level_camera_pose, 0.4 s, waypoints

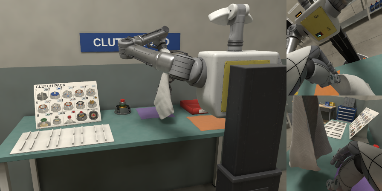R 159 408 1545, 11 89 -44, -97 -1 -25, 41, tips 14 23 134, 26 80 136, 7 80 135, -10 44 71. L 151 205 1444, 0 100 -1, -56 0 83, 0, tips 17 -43 135, 18 -55 135, 7 -49 68, -11 -46 60. Base. Camera 564, 0 25 97, 100 0 0
R540602636511589456403499475041t500500500i500500500m500500500r500500500 L538551611500600499444500583000t500500500i500500500m500500500r500500500 B500500500

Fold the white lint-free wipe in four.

R539602632511588455404497471041r499500500 L540551610500600499444501583000t502484495i503512495m500501501
